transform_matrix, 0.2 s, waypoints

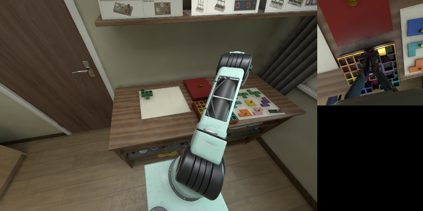R 516 -434 118, 1 -1 -100, 0 -100 1, 6. Base. Camera -4 121 733, 63 -11 -77, -18 -98 0
matrix: 1.000 -0.002 0.009 0.516 -0.002 -1.000 -0.009 -0.434 0.009 0.009 -1.000 0.118; gripper: 0.006
base: 0.000 0.000 0.000

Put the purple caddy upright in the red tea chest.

matrix: 1.000 0.002 0.009 0.516 0.002 -1.000 -0.005 -0.434 0.009 0.005 -1.000 0.113; gripper: 0.000
base: 0.000 0.001 0.000
